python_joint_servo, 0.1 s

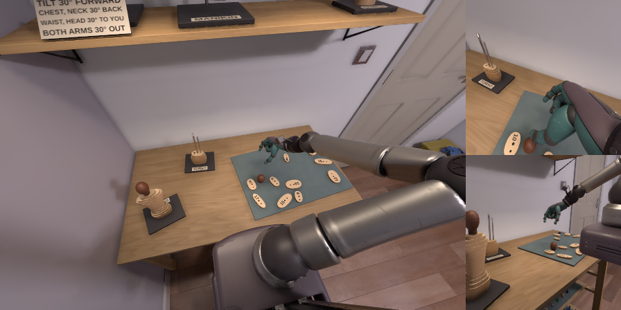R joints 88 54 67 117 -17 20 -18, 467 -104 182, -2 46 -89, 100 3 -1, 41, tips 15 8 124, 15 85 125, 6 43 75, -10 40 67, -21 39 59. Torso joints 687. Base. Camera 15 136 806, 61 -13 -78, -21 -98 0
arm.servo_j([1.534, 0.934, 1.177, 2.037, -0.290, 0.350, -0.306])
arm.gripper.move(0.041)
arm.move_thumb(0.015, 0.008, 0.124)
arm.move_index(0.015, 0.085, 0.125)
arm.move_middle(0.006, 0.043, 0.075)
arm.move_ring(-0.010, 0.040, 0.067)
arm.move_little(-0.021, 0.039, 0.059)
torso.move(0.687)
base.move(0.000, 0.000, 0.000)

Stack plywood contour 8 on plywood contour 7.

arm.servo_j([1.696, 0.875, 1.142, 2.160, -0.268, 0.204, -0.271])
arm.gripper.move(0.042)
arm.move_index(0.015, 0.086, 0.125)
